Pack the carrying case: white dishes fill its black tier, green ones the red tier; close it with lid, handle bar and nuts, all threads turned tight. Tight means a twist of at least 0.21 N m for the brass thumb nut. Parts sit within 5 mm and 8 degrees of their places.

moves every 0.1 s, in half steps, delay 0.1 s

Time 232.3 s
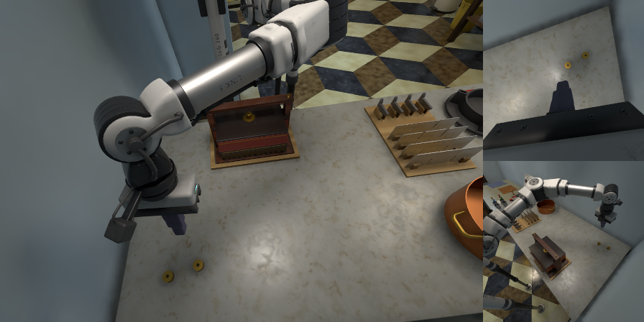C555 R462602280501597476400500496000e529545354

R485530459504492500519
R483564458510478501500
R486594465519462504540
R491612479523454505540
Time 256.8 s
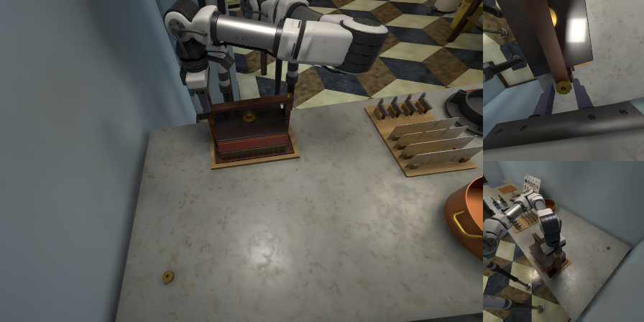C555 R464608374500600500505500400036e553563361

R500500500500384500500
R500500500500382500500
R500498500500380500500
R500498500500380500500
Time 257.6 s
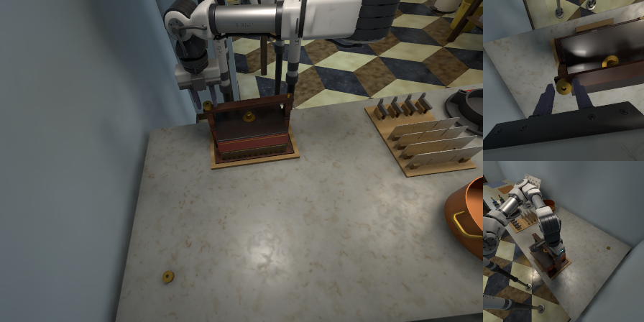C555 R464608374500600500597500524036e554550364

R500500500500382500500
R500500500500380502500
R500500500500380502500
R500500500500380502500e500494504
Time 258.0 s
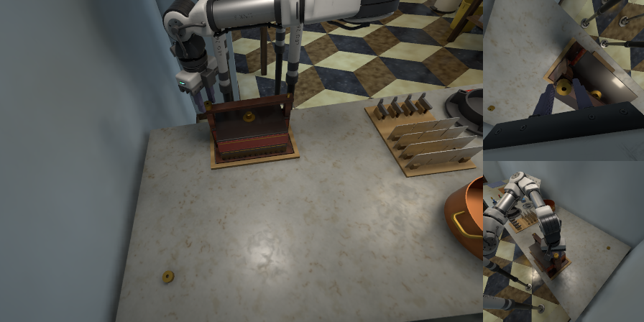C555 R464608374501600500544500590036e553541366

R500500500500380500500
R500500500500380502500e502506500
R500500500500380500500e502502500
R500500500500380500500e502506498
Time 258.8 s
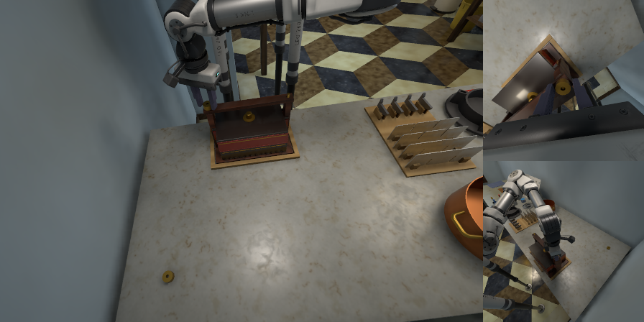C555 R464608374500600500403500526036e554539367

R498500500500380500500e500508496
R500500500500380500500e500498500
R500500500500380500500
R500500500500388500464
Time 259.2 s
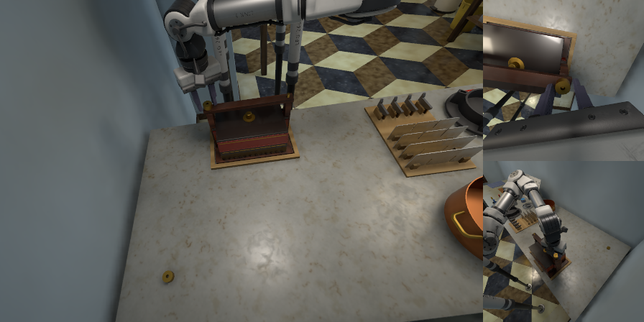C555 R464608374500600500419500442036e554539367

R500500502500430500500
R500500500500474500500
hold
hold
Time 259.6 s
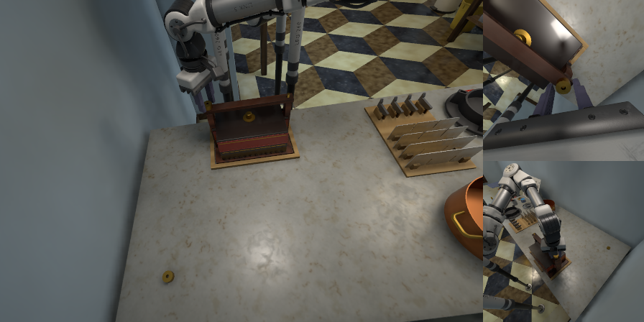C555 R464608374500600500450500414036e553533369

R500500500
R500500500500508500500
R500500500500548500500e505524491
R500500500500594500500
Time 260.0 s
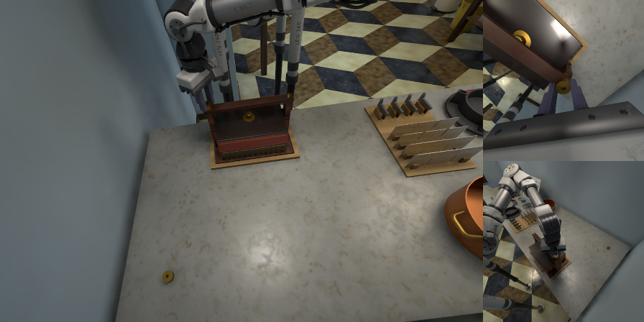C555 R464608374500600500445500417026e553533369

R500500500500616500500
R500500498500618500500e504548483
R500500498500620500500
R498500498500620500500
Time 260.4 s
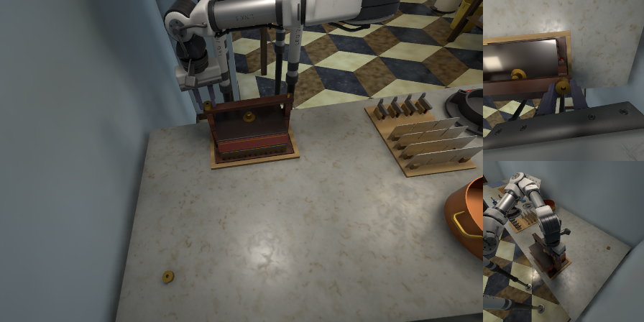C555 R464608374500600500401500485026e554542366

R498500500500620500500
R498500500500620500500
R498500500500620500500e499544488
R498500500500618500500
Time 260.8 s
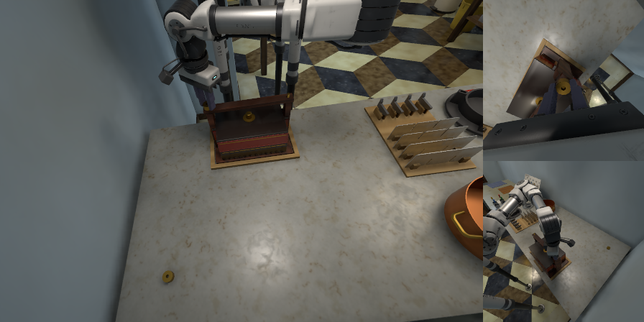C555 R464608374501600500426500567025e554550364

R498500500500620500500
R498500500500620500500
R498500500500620500500
R498500500500620500500
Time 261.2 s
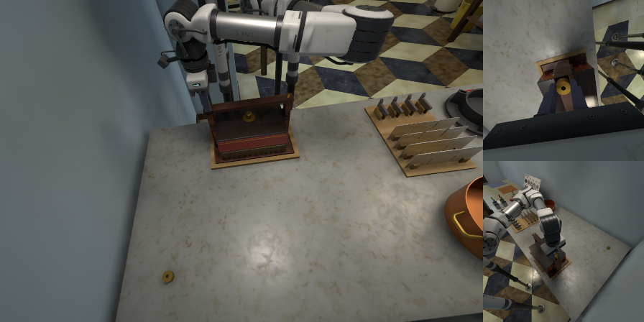C555 R464609374501600500504500600025e553558362

R498500500500620500500e498508498
R496500500500620500500e496496498
R498500500500620500500
R498500500500620500500e498510498
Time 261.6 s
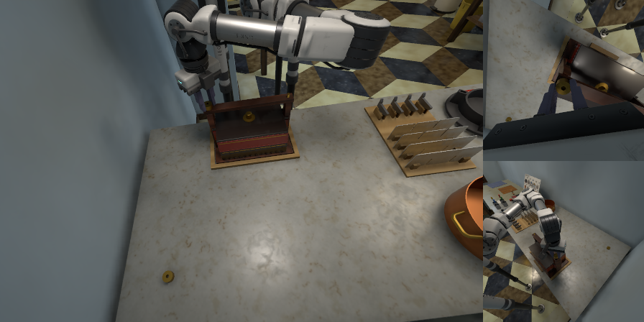C555 R464609374500600500579500561025e553561361

R498500500500620500500e500490502
R498500500500620500500
R498500500500620500500
R498500500500620500500e496492500
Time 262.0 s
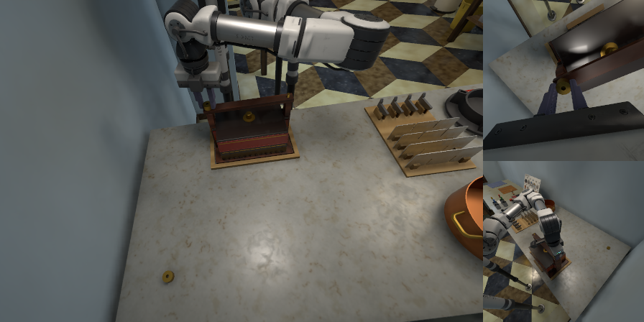C555 R464609374500600500597500477025e553562361

R498500500498618500500
R498500500498618500500
R498500500498620498500
R500500500498612498500
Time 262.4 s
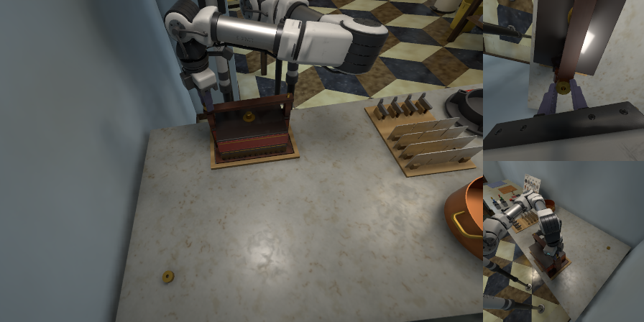C555 R464609374500600500545500411025e553564361

R500500500498572500500
hold
hold
hold
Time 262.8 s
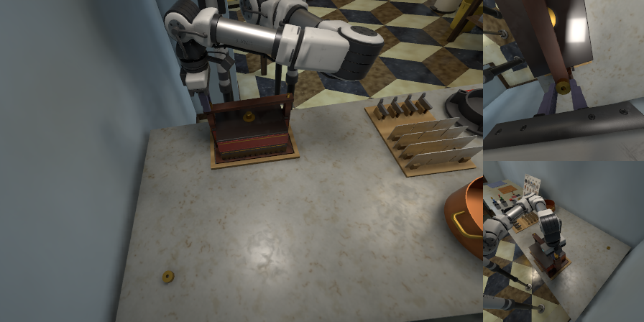C555 R464609374500600500504500400025e552567360

R500500500498500500511
hold
hold
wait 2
R500500500500500500500
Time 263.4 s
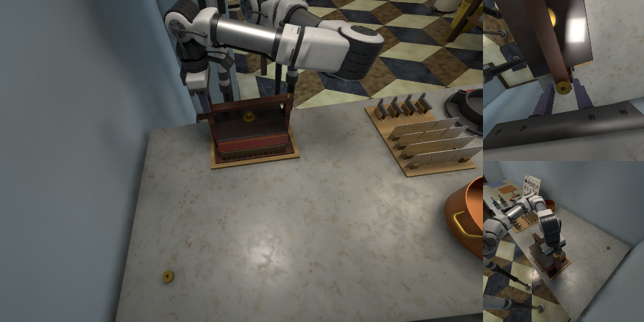C555 R464609374500600500504500400036e552567360

R498500500500474500500
R498500500500428500500
R500500500500394500500
R502500500500382500500
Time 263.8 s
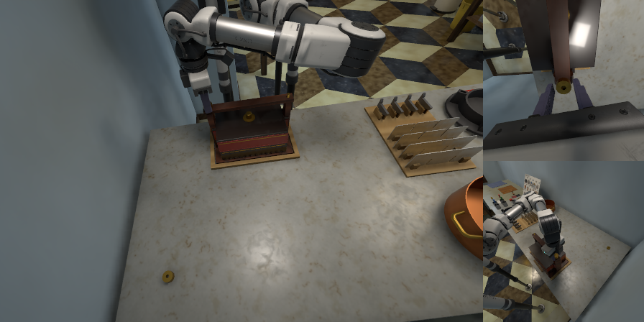C555 R464609374500600500527500404036e552565360

R500500500500380502500
R500500500500380502500
R500500500502380502500
R500500500502380500500
